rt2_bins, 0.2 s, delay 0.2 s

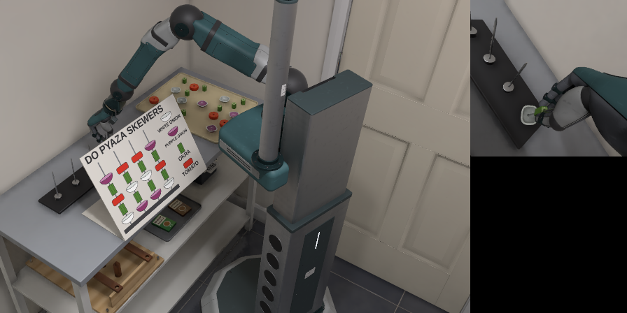R 543 370 100, -13 -9 -99, 80 58 -16, 9, tips 14 29 125, 21 54 125, 4 53 125. Base. Camera -851 987 1345, 56 -50 -66, -63 -78 5

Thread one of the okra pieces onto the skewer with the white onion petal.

0 127 128 117 128 128 128 255 128 128 128 128 128 128 128 128 128 128 128 128
